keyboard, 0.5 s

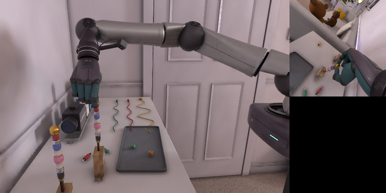R -140 185 525, 0 100 0, 17 0 -99, 7, tips 17 31 107, 18 61 108, 7 43 74, -10 40 66, -22 39 60. Base. Camera 401, 0 28 96, 100 0 0

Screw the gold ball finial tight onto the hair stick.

> w2 e37 x7 thumb 1 11 -4 index 3 -10 -4 middle 0 0 -4 ring 0 0 -4 little 1 0 -5
